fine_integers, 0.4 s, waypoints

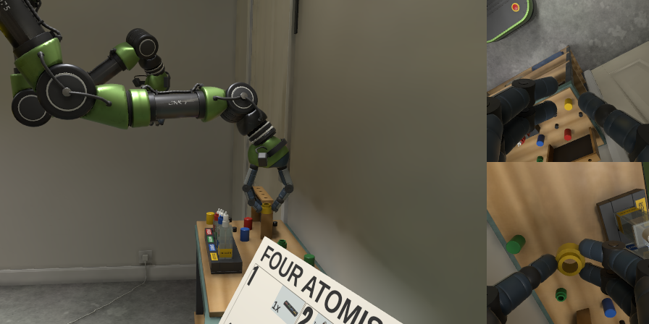R 677 -125 992, 1 0 -100, -96 27 -1, 17, tips 0 -18 145, 12 18 146, -12 16 146. L 424 341 1141, 0 0 -100, 58 82 0, 17, tips 0 18 145, 12 -17 147, -12 -16 146. Base. Camera 466 -1089 1251, 16 97 -16, 99 -15 3
67698,-12498,99245,-18871,25014,-118,1746,0,-1750,14489,1151,1772,14637,-1151,1639,14628,42399,34061,114121,9487,29938,54,1696,0,1751,14495,1151,-1678,14665,-1152,-1630,14618,0,0,0

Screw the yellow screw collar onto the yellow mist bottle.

59353,-10283,100652,-21820,22574,-78,287,0,-1317,14364,1151,1422,14548,-1151,1283,14510,42400,34060,114133,9487,29938,61,1710,0,1692,14490,1152,-1664,14662,-1151,-1642,14614,-24,0,0
